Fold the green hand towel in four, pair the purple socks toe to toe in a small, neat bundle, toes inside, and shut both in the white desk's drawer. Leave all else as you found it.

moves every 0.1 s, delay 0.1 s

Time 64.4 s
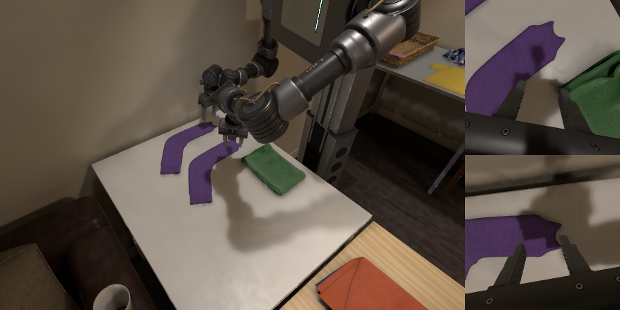C543 R473695527487599499571510570052e540644561 L500686467497596526599507486050e518601393

L476500493503481499500
L476499493503481500500
L476500493502482500500
L476500493502482500500
L476501494503482501500
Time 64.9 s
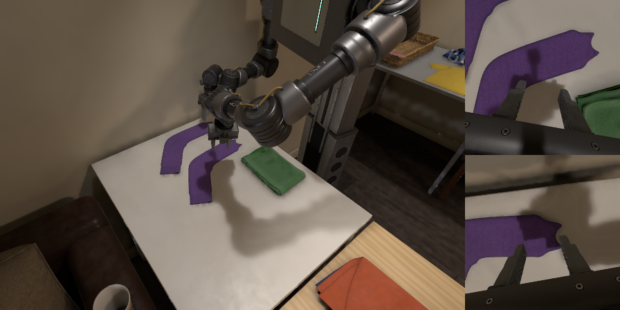C543 R473695527487599499571510570052e540644561 L487686464489595528598506519050e520603391

R500500500500501499500 L475502494503482501500e502502499
L476504494503482502500e502503501
R500500500501501499500 L475504495503482502500
R500500500501501498500 L476505494503482502500
L476504494503481503500
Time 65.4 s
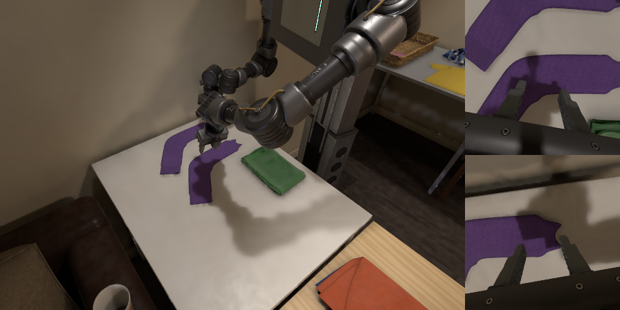C543 R473695527488599500572509569052e538644562 L475688461478593528587506550050e522604391

R500500500501501499500 L477504495502481503500
R502501500501501499500 L476505494502482503500
R501500500501501498500 L476505494503482503500
R500500500500501498500 L477505493503482503500
R500500500500501498500 L477504494503482503500
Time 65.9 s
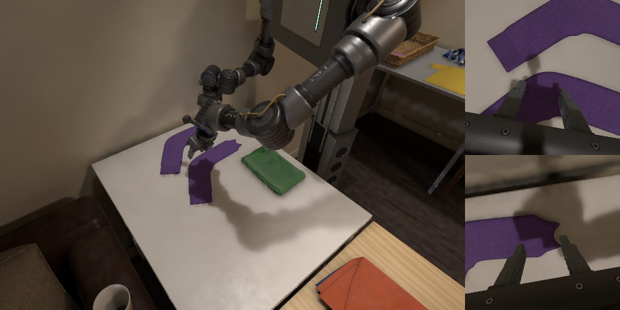C543 R473695527491600501574506568052e535643564 L462691458465591523565506575050e524608394

L476505494503482502500
R500500500501501499500 L476504494503482502500
R500500500501501499500 L476504493503481503500e497503513
R500500500501501498500 L477505494503482503500
R501501500 L476505493502482503500
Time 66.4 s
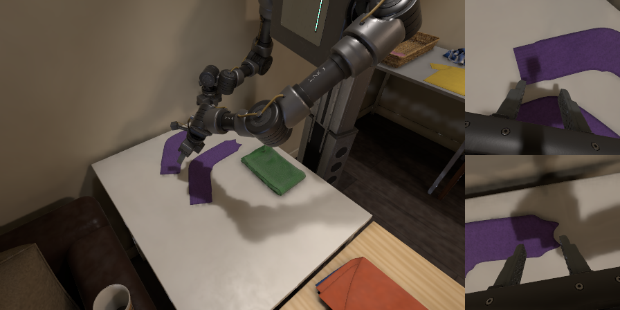C543 R474696527494600502575503566052e533643565 L450693454456588515537503593050e524611400

R501501500501501498500 L477504494502482503500
L478504493502482503500
R500500500501501499500 L480504494503484502500
R500500499500501499500 L485503496502488502500
L490502497501492501500
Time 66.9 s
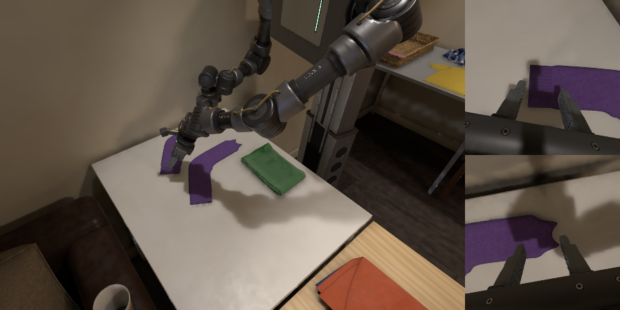C543 R474696527497600504576500565052e531643566 L438696451449586504506500600050e522612411

L495501498500495501500
hold
hold
R501509500500502500500 L501508499500500500500
R501518500500504500500 L501516498500499500500
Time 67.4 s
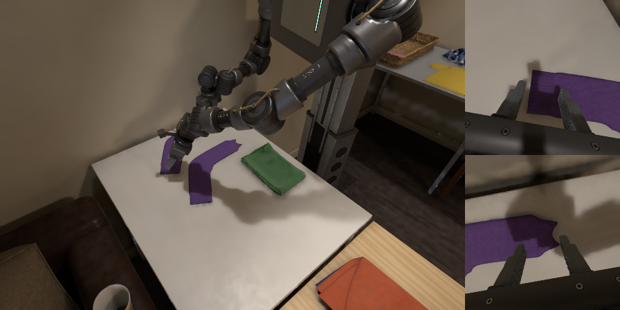C543 R474696526497600503576500565052e531643566 L437696451448586501502500600050e521612413

R502523499500504500500 L501520498500498500500
R502521499500504500500 L501519498500498500500
R502517500 L502515499
R501512501 L501510499500499500500
R501506500 L500505499
